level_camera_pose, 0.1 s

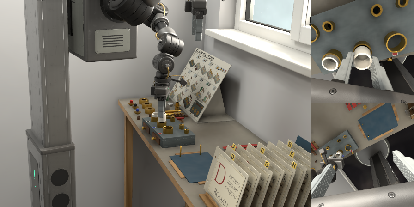R 151 244 1581, 0 100 0, 2 0 -100, 110. L 43 599 1762, 0 100 0, -17 0 -98, 32. Base. Camera 701, 1 30 95, 100 -3 0
R538561645500600500502500400110 L511650691500600500483500402032 B500500500

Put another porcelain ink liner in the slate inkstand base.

L511651691500600500483500402022
